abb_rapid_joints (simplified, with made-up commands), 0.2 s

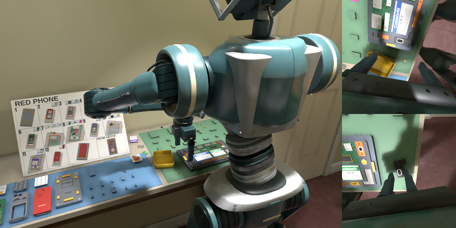R joints 75 56 -118 128 -125 65 69, 283 -215 41, 0 0 -100, 22 -98 0, 27. L joints 63 36 -99 129 57 -86 6, 265 94 81, 0 0 -100, -100 0 0, 110. Torso joints 473. Base. Camera -518 461 656, 84 -34 -44, -37 -93 0
T_ROB_R: MoveAbsJ [74.7,56.1,-118.4,127.6,-124.6,64.8,69.0], v10, fine, tool0;
T_ROB_R: g_MoveTo 26.9;
T_ROB_L: MoveAbsJ [62.6,35.6,-98.6,129.1,57.3,-85.5,6.4], v10, fine, tool0;
T_ROB_L: g_MoveTo 110.0;
Set_torso [472.8];
Set_base [0.0,0.0,0.0];

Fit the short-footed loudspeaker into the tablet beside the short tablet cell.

T_ROB_R: MoveAbsJ [74.0,54.8,-119.9,125.8,-126.0,63.0,69.4], v60, fine, tool0;
T_ROB_L: MoveAbsJ [62.4,35.5,-98.7,128.8,57.2,-85.5,6.6], v10, fine, tool0;
Set_torso [474.1];
Set_base [0.0,0.2,0.0];
